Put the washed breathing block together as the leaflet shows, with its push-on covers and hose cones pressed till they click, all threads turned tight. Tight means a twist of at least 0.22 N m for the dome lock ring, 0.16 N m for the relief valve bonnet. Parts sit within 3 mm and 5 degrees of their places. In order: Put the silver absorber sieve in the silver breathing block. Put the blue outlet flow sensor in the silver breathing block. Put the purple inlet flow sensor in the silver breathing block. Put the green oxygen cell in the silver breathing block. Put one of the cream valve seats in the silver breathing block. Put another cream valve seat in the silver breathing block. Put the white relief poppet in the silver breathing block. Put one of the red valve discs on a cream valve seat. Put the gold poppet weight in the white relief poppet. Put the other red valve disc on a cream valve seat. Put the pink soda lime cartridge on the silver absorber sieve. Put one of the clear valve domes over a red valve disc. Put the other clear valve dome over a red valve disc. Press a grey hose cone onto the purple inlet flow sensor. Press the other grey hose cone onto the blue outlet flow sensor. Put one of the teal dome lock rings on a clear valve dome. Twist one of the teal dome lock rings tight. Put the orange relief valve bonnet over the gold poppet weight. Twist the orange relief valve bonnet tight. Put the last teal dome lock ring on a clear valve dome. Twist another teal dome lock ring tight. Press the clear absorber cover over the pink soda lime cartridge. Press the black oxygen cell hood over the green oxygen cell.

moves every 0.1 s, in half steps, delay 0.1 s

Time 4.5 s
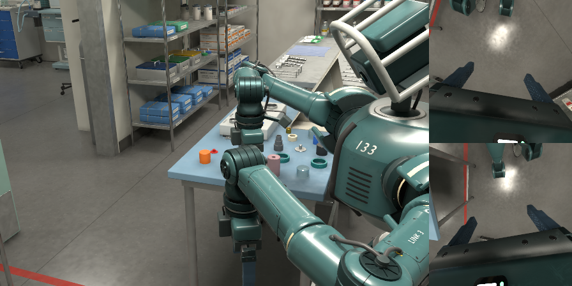C523 R517629510499600500509500400110e526587582 L507639427500600499510499400110e545595361

B562502467
B565502465
B567501463
B569501462
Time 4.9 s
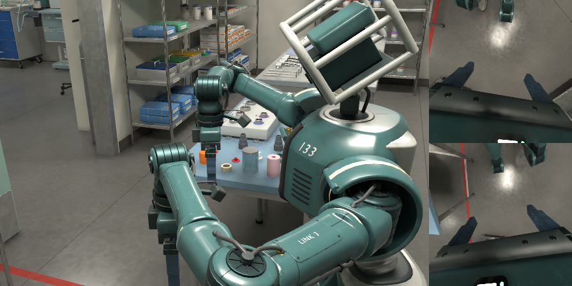C523 R493629515499600500498500400110e510587586 L475639434500600499499499400110e506595364

B570502462
B570502462
B570502462
B570502462
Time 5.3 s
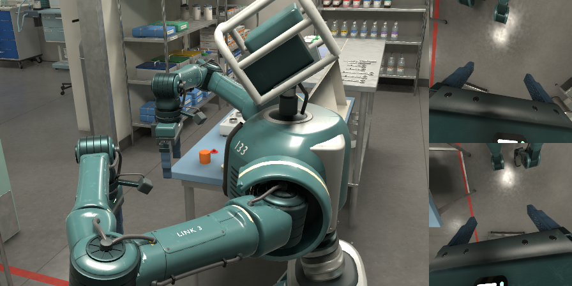C523 R468629524499600500487500401110e493587593 L440639446500600499487499401110e463595373

B568502463
B565502464
B562502466
B559502468
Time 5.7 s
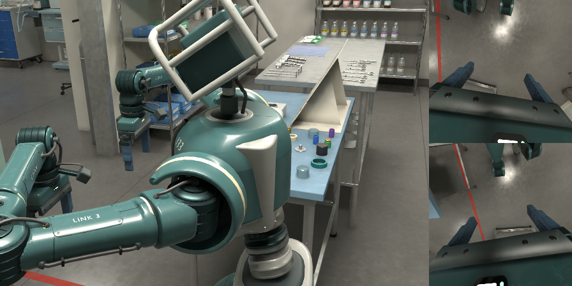C523 R444629536499600500476500403110e477587602 L408639462500600499476499403110e422595387

B555502470
B550502473
B544501476
B537501480
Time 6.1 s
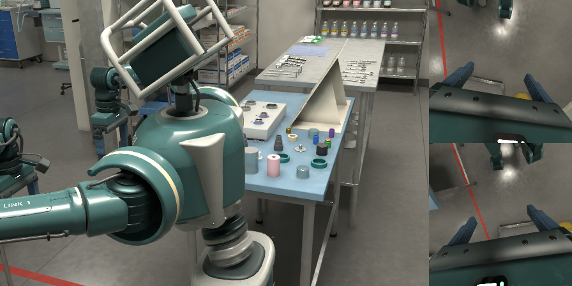C523 R427629547499600500467500406110e464587610 L383639476500600499468499405110e390595401

B531501483
B525502486
B519501490
B512501494
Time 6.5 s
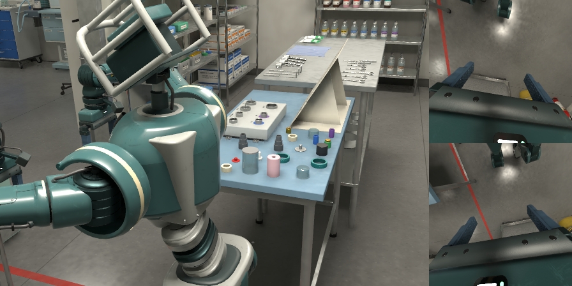C523 R417629554499600500462500407110e457587615 L371639485500600499463499407110e372595411

hold
hold
hold
hold
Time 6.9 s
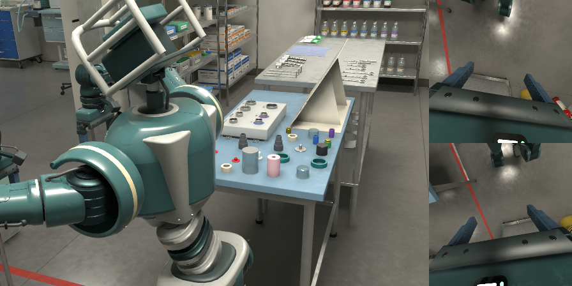C523 R416629555499600500462500408110e456587616 L369639487500600499462499407110e368595413

hold
hold
hold
B502500499
B506500495
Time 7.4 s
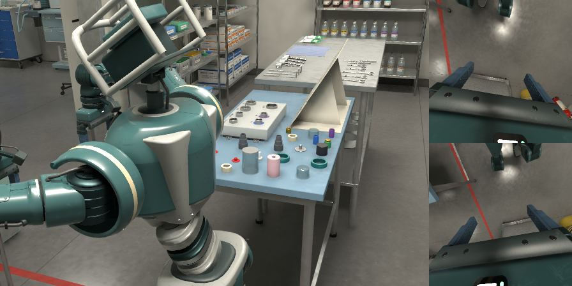C523 R416629555499600500462500408110e456587616 L369639487500600499462499407110e368595413

B513500490
B521500484
B528500479
B535500474
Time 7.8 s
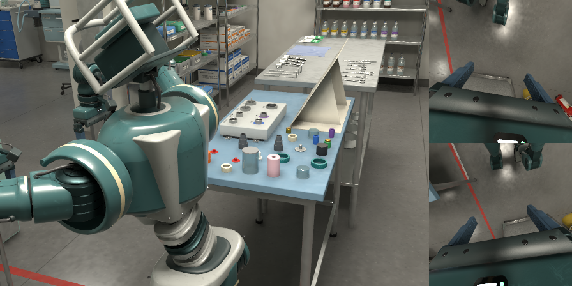C523 R413629560499600500458500409110e455587619 L363639493500600499459499409110e361595418

B541500470
B546500466
B551499462
B556499458
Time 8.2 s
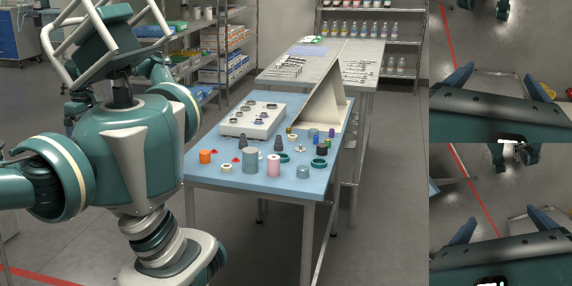C523 R402629573499600500450500414110e451587627 L347639511500600499450499413110e339595435

B561498454
B564498452
B566498450
B568498448
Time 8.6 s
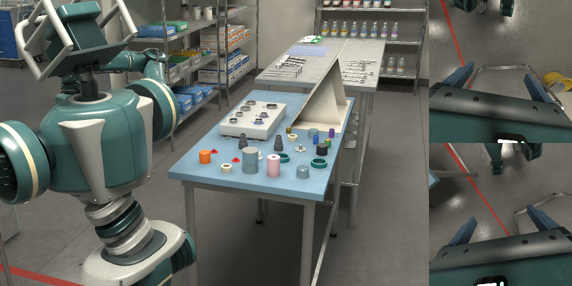C523 R390629594499600500438500422110e446587640 L327639541500600499439499421110e309595466

B570498447
B571498447
B571498447
B571498447
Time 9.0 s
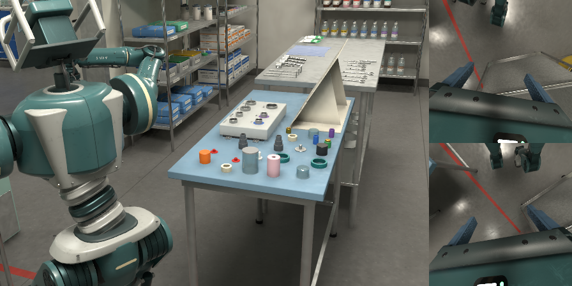C523 R381629620499600500426500433110e443587656 L309639578500600499427499432110e280595506

B569498448
B566498450
B563498453
B560499455
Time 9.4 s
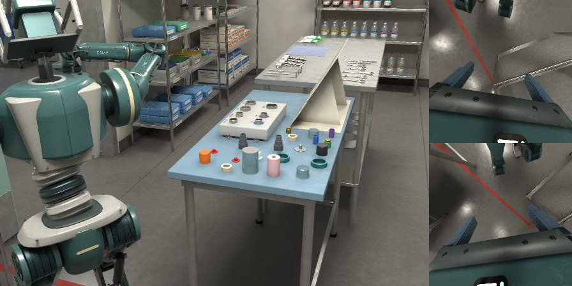C523 R376629646499600500416500445110e443587672 L298639616499600499417499445110e258595550

B556499458
B551499462
B546499466
B540500470
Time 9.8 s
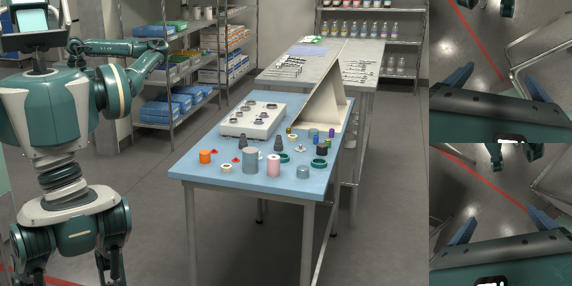C523 R374629667499600500410500456110e445587685 L294639647499600499410499455110e245595589

B534500474
B527500479
B520500484
B513500490
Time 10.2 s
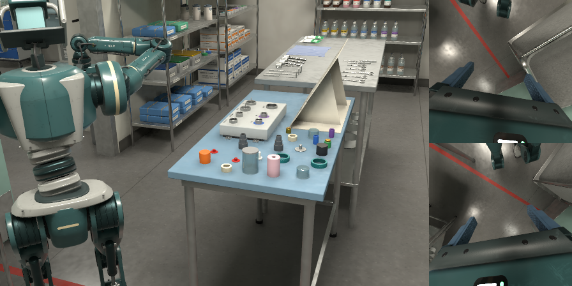C523 R375629680499600500407500463110e447587693 L293639666499600499407499462110e240595613

B507500495
B504500496
B508501490
B516501481
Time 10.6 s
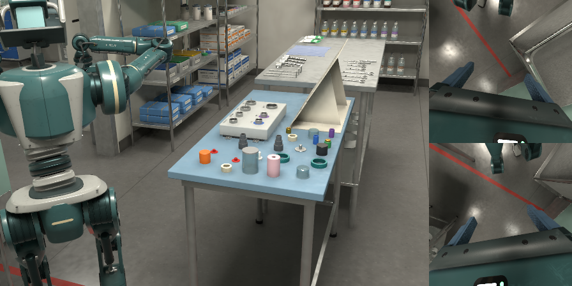C523 R376629682499600501406500465110e447587695 L294639670499600500407499464110e239595620

B525500472
B532500463
B538500455
B544500447
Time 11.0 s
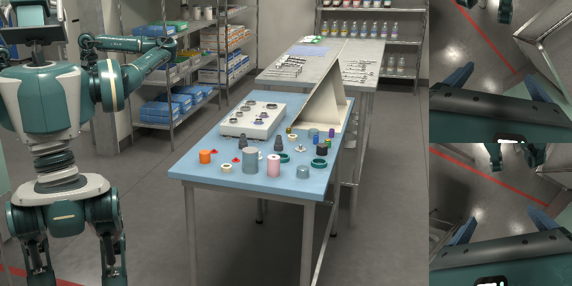C523 R380629692500600501403500474110e452587697 L297639687499600500404499473110e238595639

B550499441
B555498435
B559498430
B562498426
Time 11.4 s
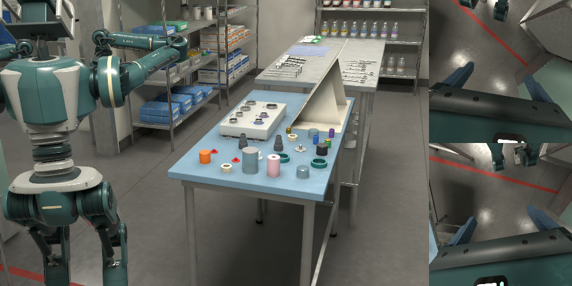C523 R391629709500600501400500493110e462587701 L309639720499600500400499492110e241595682

B565498422
B566498420
B567497420
B567497421
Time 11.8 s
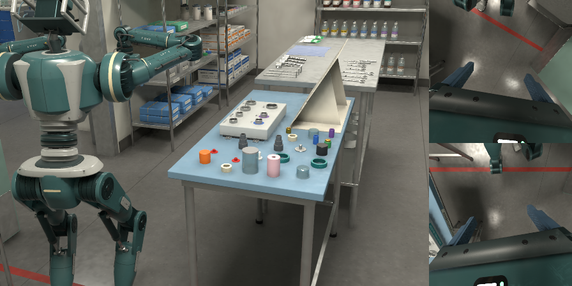C523 R410629728500600501401500517110e476587703 L332639758499600500401499516110e257595736

B566497422
B564498423
B561498426
B557498431
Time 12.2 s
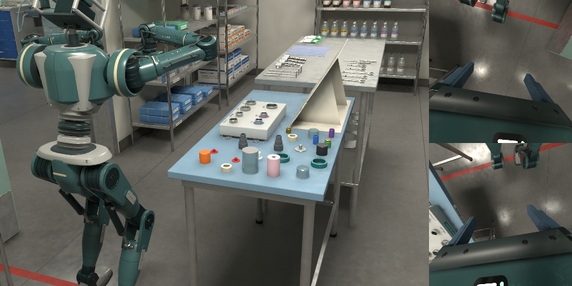C523 R432629741500600501408500540110e491587701 L365639789499600500408499539110e287595786

B553499437
B548499442
B543500449
B536500457
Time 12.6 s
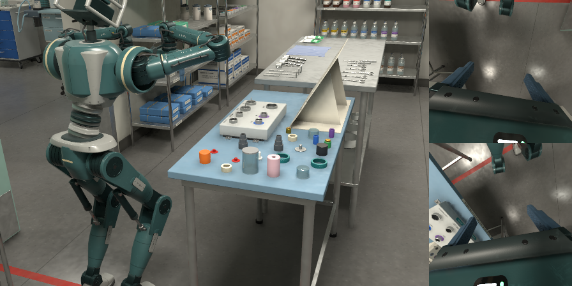C523 R452629748500600501417500556110e503587697 L395639808499600500417499556110e319595821

B529500465
B522500474
B515500483
B507500492
